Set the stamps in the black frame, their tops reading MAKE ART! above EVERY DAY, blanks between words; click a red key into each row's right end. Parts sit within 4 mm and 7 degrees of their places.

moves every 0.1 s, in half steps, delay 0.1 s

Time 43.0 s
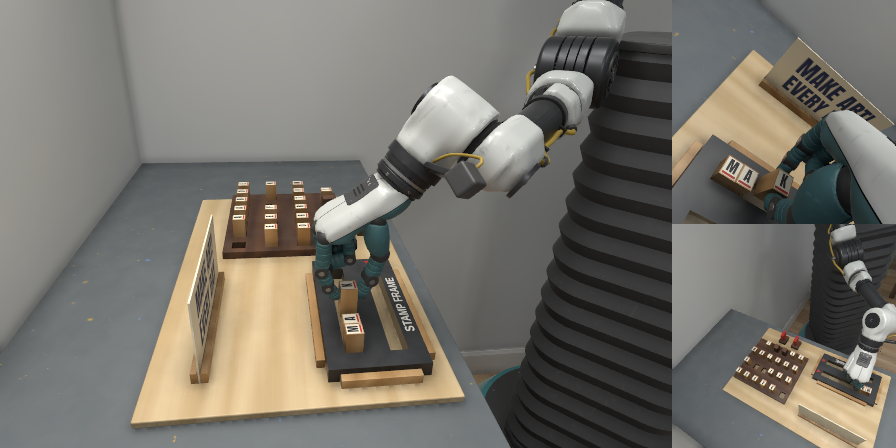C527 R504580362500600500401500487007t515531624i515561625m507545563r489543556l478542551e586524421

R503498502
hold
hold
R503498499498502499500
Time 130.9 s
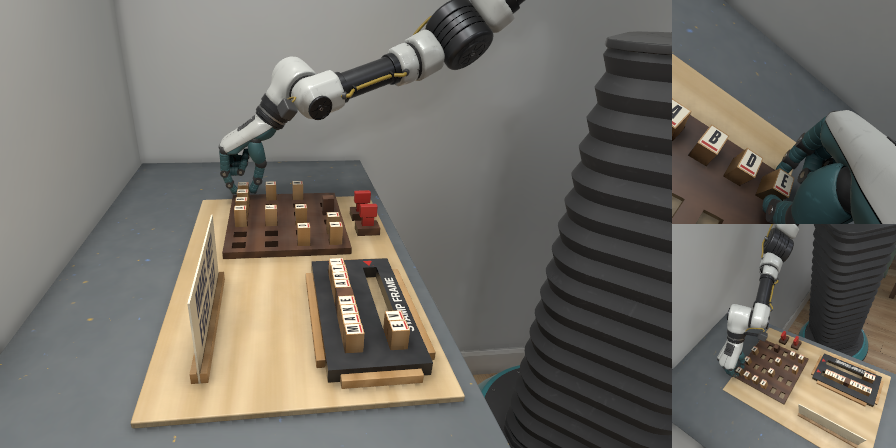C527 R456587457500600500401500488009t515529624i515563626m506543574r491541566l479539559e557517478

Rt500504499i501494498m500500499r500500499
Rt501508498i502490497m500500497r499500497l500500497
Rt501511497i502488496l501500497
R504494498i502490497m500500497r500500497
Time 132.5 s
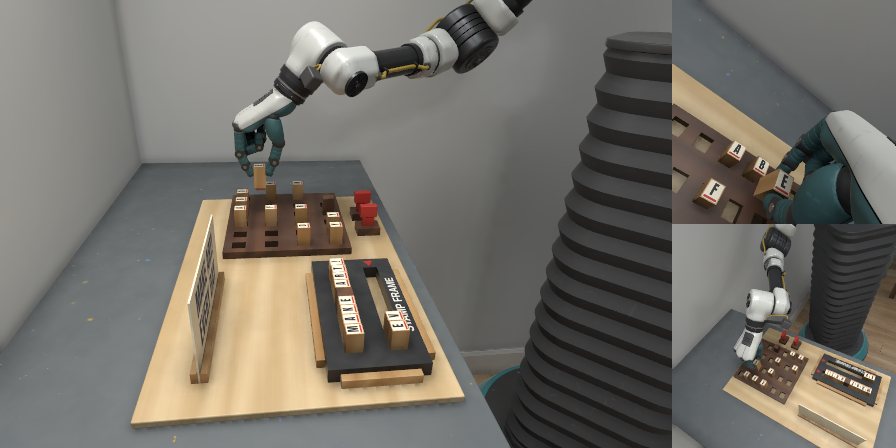C527 R469572438500600500401500488007t515530624i516560625m506545563r490542556l478541551e562520484

R561498408
R560498410
R560498410
R560496410
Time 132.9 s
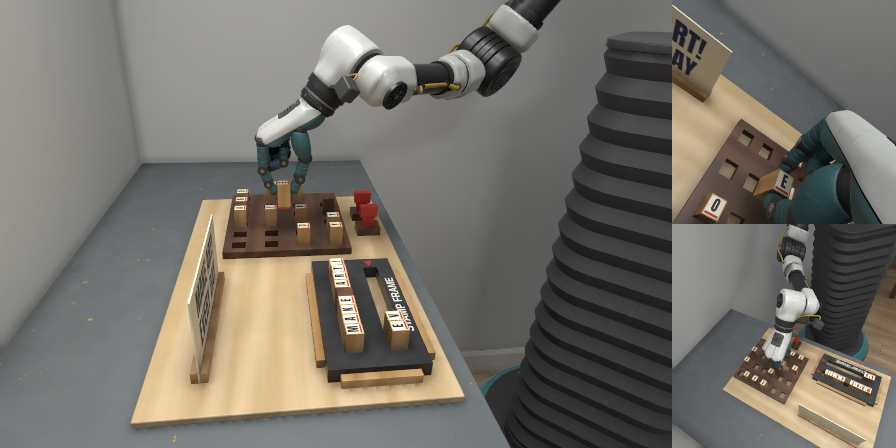C527 R481572419500600500401500488007t515530624i516560625m506545563r490542556l478541551e569528472

R562496409
R562496409
R560498410
R561498408
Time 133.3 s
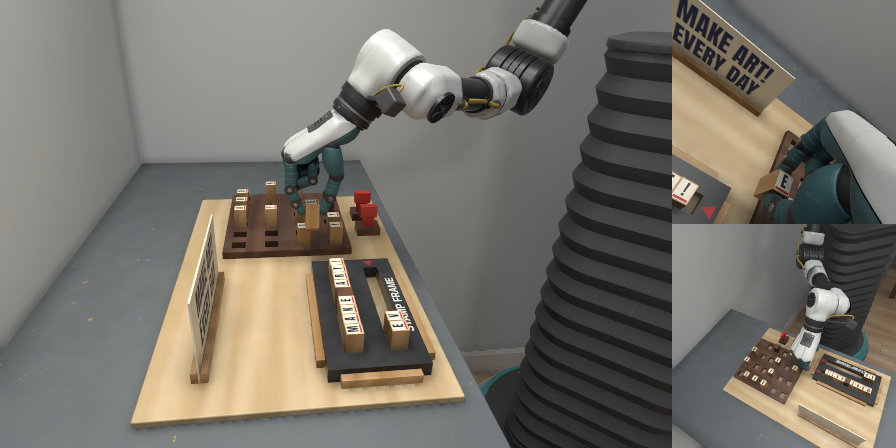C527 R493572400500600500401500488007t515530624i516560625m506545563r490542556l478541551e579533456

R560496410
R561498411
R561498411
R559498414
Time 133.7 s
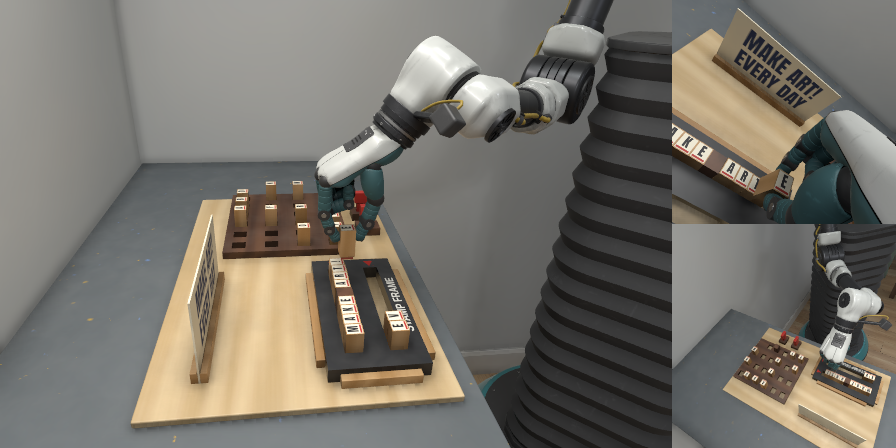C527 R505572381500600500401500488007t515530624i516560625m506545563r490542556l478541551e588534439

R554504423
R544512438
R531522456
R520532473
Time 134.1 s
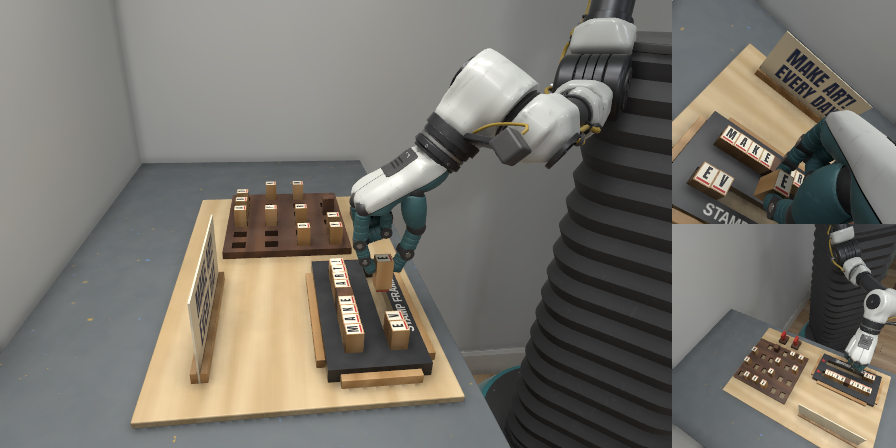C527 R515574366500600500401500488007t515530624i516560625m506545563r490542556l478541551e596531426

R512532486
R508526491
R505514496
hold
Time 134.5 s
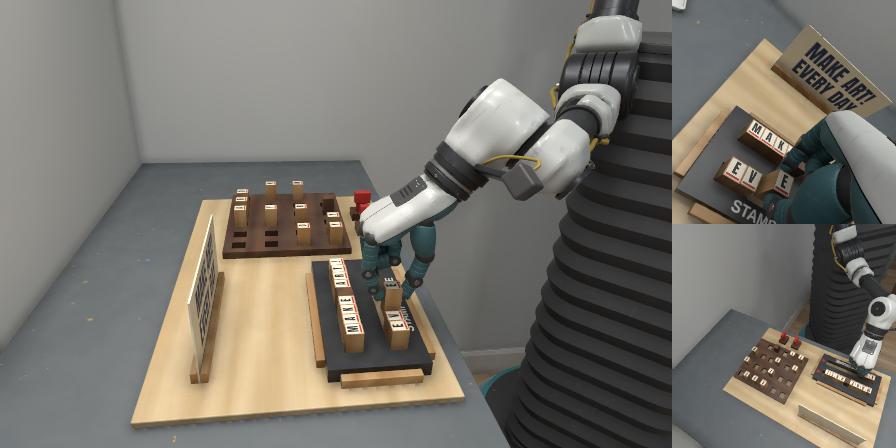C527 R517581363500600500401500488007t515530624i516560625m506545563r490542556l478541551e597530424

hold
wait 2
R502500501
R502504501498502499500
R503510499
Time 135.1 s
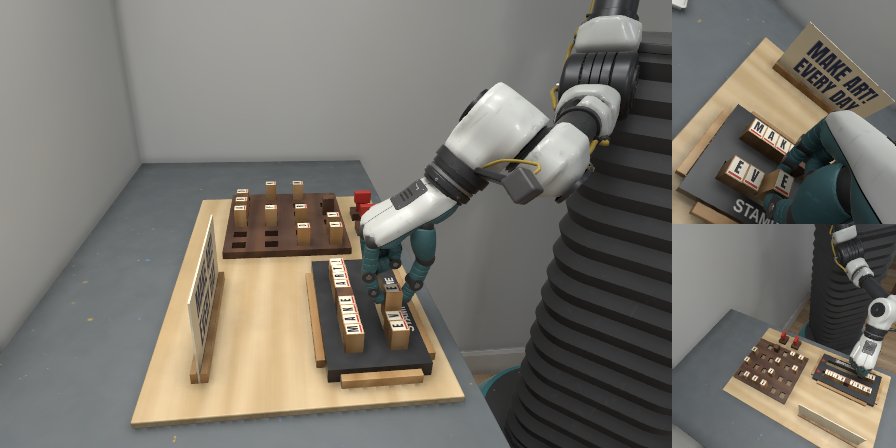C527 R517581363500600500401500488007t515530624i516560625m506545563r490542556l478541551e597530424

R503516499
R503518499
R502516501
R504510498
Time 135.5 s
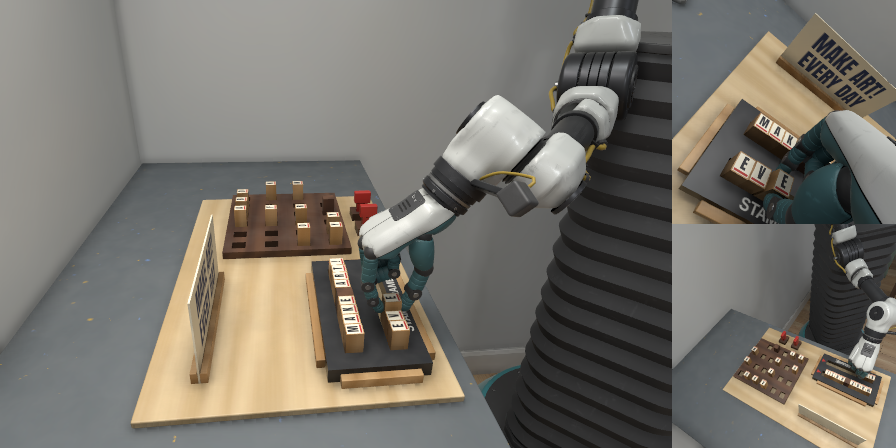C527 R517585362501600500401501489007t515530624i516560625m506545563r490542556l478541551e596530424

R503504495
R503500492
hold
hold
